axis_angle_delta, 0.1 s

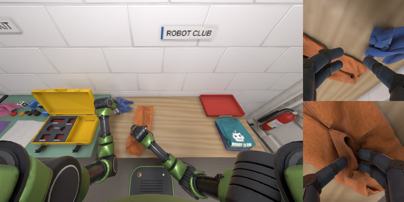R 379 115 44, 0 5 -100, -84 -54 -3, 16, tips 0 -18 145, 12 16 146, -12 15 147. L 564 271 142, 10 -24 -96, 94 35 1, 32, tips 0 25 146, 12 -24 146, -12 -24 146. Base. Head 0 52. Camera 108 1 856, 61 0 -79, 0 -100 0

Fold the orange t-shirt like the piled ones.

right position: 0.0 0.0 0.0; rotation: 0.86 0.49 0.14 0.1; gripper: 0.8; thumb: 0.0 0.4 0.0; index: 0.0 -0.5 0.0; middle: 0.0 -0.5 0.0
left position: 0.0 0.0 0.0; gripper: 3.2; thumb: 0.0 0.0 0.0; index: 0.0 0.0 0.0; middle: 0.0 -0.1 0.0
base: 0.0 0.0 0.0
head: 0.0 0.1
